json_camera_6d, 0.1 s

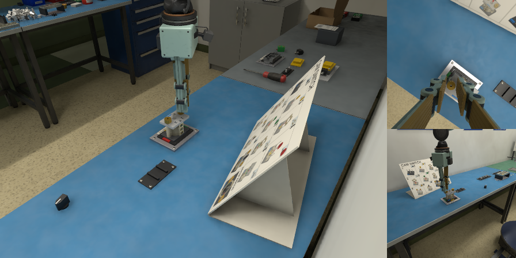R -32 -82 854, 1 81 59, -14 59 -80, 24. Base. Camera 553, -1 -81 -59
{"arm": {"position": [-0.032, -0.082, 0.854], "rotation": [0.991, 0.069, -0.118, -0.136, 0.589, -0.797], "gripper": 0.024}, "base": [0.000, 0.000, 0.000]}

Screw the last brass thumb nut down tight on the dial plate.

{"arm": {"position": [-0.032, -0.083, 0.856], "rotation": [0.977, -0.136, 0.162, 0.211, 0.579, -0.787], "gripper": 0.024}, "base": [0.000, 0.000, 0.000]}
